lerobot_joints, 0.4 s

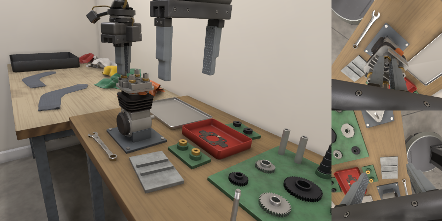R joints 127 43 -118 124 -74 21 74, 444 -298 266, 0 0 -100, -100 -6 0, 76. L joints 111 2 -108 105 -68 16 133, 453 20 203, 0 0 -100, 86 51 0, 12. Torso joints 767. Base. Camera 235 -590 339, 47 80 -37, 87 -49 3
{"right_j1.pos": 126.7, "right_j2.pos": 42.8, "right_j3.pos": -118.4, "right_j4.pos": 123.5, "right_j5.pos": -73.6, "right_j6.pos": 20.5, "right_j7.pos": 73.7, "right_grip.pos": 69, "left_j1.pos": 111.3, "left_j2.pos": 2.4, "left_j3.pos": -108.1, "left_j4.pos": 105.4, "left_j5.pos": -67.8, "left_j6.pos": 16.0, "left_j7.pos": 133.4, "left_grip.pos": 11, "t1.pos": 767.2, "forward.pos": 0.0, "left.pos": 0.0, "turn_left.pos": 0.0}

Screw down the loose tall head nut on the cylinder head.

{"right_j1.pos": 126.8, "right_j2.pos": 42.8, "right_j3.pos": -118.4, "right_j4.pos": 123.4, "right_j5.pos": -73.7, "right_j6.pos": 20.7, "right_j7.pos": 73.6, "right_grip.pos": 69, "left_j1.pos": 114.5, "left_j2.pos": 1.4, "left_j3.pos": -112.6, "left_j4.pos": 105.9, "left_j5.pos": -62.3, "left_j6.pos": 17.8, "left_j7.pos": 86.4, "left_grip.pos": 0, "t1.pos": 766.2, "forward.pos": -0.1, "left.pos": 0.0, "turn_left.pos": 0.0}
